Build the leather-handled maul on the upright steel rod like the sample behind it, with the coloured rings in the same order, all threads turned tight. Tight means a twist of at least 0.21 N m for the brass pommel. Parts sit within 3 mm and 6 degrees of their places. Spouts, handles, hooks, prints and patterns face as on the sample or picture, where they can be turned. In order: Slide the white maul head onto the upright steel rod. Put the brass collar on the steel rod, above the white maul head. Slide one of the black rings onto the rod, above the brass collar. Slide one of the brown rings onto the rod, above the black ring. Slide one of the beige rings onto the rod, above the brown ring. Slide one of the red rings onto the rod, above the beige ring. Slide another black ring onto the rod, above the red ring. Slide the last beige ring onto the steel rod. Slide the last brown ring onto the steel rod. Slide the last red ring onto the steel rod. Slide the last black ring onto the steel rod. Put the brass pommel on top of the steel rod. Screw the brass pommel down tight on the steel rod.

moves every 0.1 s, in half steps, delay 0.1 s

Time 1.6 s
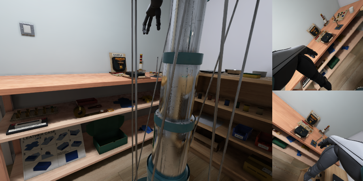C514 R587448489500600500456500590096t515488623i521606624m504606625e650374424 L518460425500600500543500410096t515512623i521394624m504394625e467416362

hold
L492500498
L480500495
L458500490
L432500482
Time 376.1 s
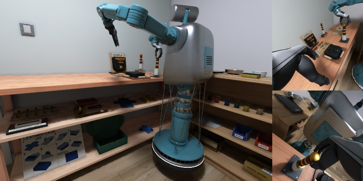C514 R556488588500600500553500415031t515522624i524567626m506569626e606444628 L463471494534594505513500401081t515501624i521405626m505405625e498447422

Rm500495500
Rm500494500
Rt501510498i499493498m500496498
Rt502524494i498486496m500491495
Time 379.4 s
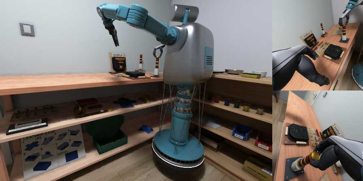C514 R555488588500600500401500514025t516524624i524564626m506563625e637422628 L463471494534594505513500401081t515501624i521405626m505405625e498447422

R500500500500506500500t500499500i501500500m501501500
R500500500501500498500t500499500i500501500m501502500
R500500500501494498500t500499500i500502500m501502500e504492497
R500500500500488500500t500499500i500503500m500503500
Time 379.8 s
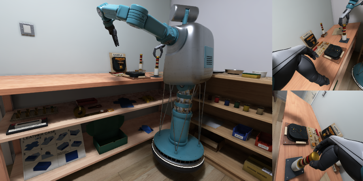C514 R555488588500600500401500516029t516521624i524566626m506564625e636422627 L463471493534594505513500401081t515501624i521405626m505405625e498447422

R500500500500484500500t500495500i500509500m500509500
R502500501500474500500t500493500i500509499m500510500
R503500499500462500500t499497500
R503500499500448500500t499501500
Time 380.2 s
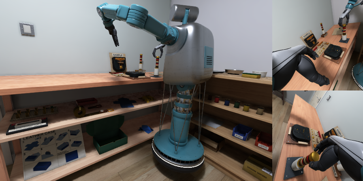C514 R555488588501600501400501503041t516517624i524573626m506572625e639423628 L463471493534594505513500401081t515501624i521405626m505405625e498447422

R503500499500440500500
R502500501499444502500
R500500500499458502500t500501500
R500500500500478500500
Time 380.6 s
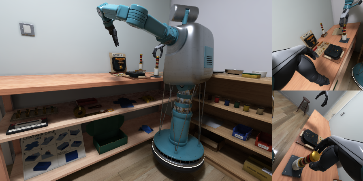C514 R556488588500600500407500464044t515517624i524576625m506575625e642429630 L463471494534594505513500401081t515501624i521405626m505405625e498447422

R500500500
hold
hold
Rt500504500i500496500m500496500
Rt500505500i500495500m500495500
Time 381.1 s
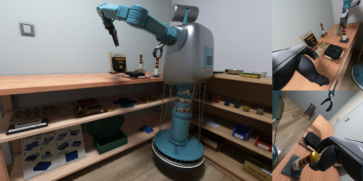C514 R556488588500600500411500455043t515518624i524576625m506575625e641431631 L463471493534594505513500401081t515501624i521405626m505405625e498447422

hold
Rt500504500i500496500m500495500
Rt500504500i500496500m500495500
Ri500496500m500495500
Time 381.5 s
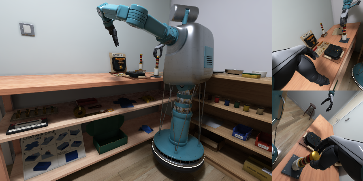C514 R556488588500600500411500455033t515523624i524571625m506570625e641431631 L463471493534594505513500401081t515501624i521405626m505405625e498447422

Rt500499500i500498500m501500500
Rt501511498i499496499m500496498
Rt502526492i498489497m499488495
Rt504539484i497482494m499482492
R500500500500508500500t504538484i497481494m499481492e502490497
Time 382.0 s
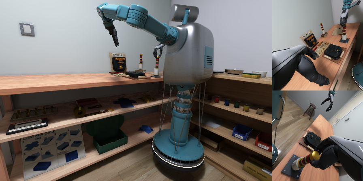C514 R556488588500600500411500455026t515526624i524568625m506567625e641431631 L463471494534594505513500401081t515501624i521405626m505405625e498447422

R500500500500532500500t505538483i497479493m499480491e502470488
R500500500500556500500
R502500501500568500500t505534486i498482494m500483493
R502500501500574500500t504527491i498485496m500487495
